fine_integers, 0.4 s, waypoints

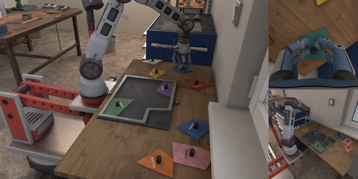R 798 217 826, 0 0 -100, -68 73 0, 21, tips 18 -19 146, 18 18 146, -18 18 146, -18 -18 145. Base. Camera 838 -994 1352, -23 83 -50, 97 26 0
79797,21652,82574,11537,-29184,-31,2086,1842,-1882,14569,1842,1804,14557,-1842,1819,14558,-1842,-1825,14526,0,0,0

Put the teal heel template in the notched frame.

79800,21646,82581,11537,-29185,-31,2969,1842,-2313,14689,1842,2237,14649,-1842,651,14200,-1842,-706,14233,2,20,0
